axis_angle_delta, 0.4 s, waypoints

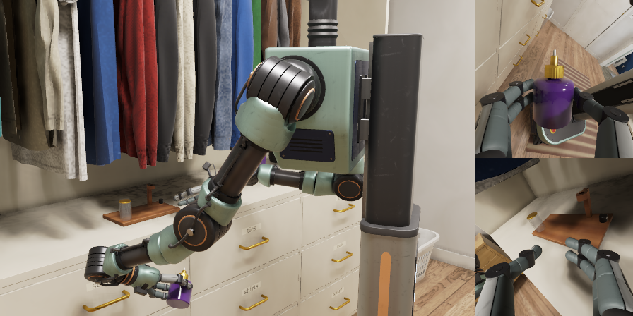R 553 -238 870, 84 42 -35, 29 -88 -37, 36, tips 0 -27 145, 12 26 147, -12 26 147. L 416 22 708, -48 -72 -51, -84 20 50, 53, tips 0 34 145, 12 -36 147, -12 -36 146. Base. Camera -173 1046 1298, 37 -91 -20, -92 -38 0

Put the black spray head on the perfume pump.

right position: 6.8 -6.9 -1.2; rotation: -0.94 -0.31 -0.13 35.1; gripper: 3.6; thumb: 0.0 0.0 0.0; index: 0.0 0.0 0.0; middle: 0.0 0.0 0.0
left position: 0.0 0.0 0.0; rotation: 0.03 -0.97 -0.24 0.1; gripper: 3.8; thumb: 0.0 -3.8 -1.6; index: 0.0 3.3 -1.0; middle: 0.0 3.3 -1.0
base: 0.0 0.0 0.0
